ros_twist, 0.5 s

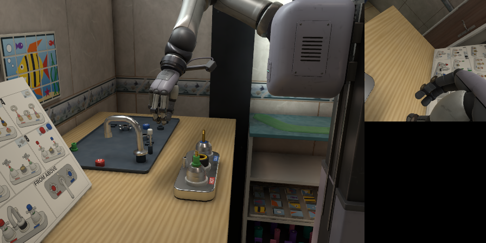R 364 101 167, 4 2 -100, 29 96 3, 22, tips 13 22 104, 20 56 106, 5 57 105, -8 34 56. Base. Camera 183 861 396, 17 -94 -29, -98 -18 1

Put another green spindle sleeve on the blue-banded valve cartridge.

twist: {linear: {x: 0.200, y: -0.085, z: 0.008}, angular: {x: 0.01, y: 0.03, z: -0.67}}
gripper: {position: 0.022}
thumb: {thumb_x: 0.000, thumb_y: 0.000, thumb_z: 0.000}
index: {index_x: 0.000, index_y: 0.000, index_z: 0.000}
middle: {middle_x: 0.000, middle_y: 0.000, middle_z: 0.000}
ring: {ring_x: 0.000, ring_y: 0.000, ring_z: 0.000}
cmd_vel: {linear: {x: 0.000, y: 0.000}, angular: {z: 0.000}}
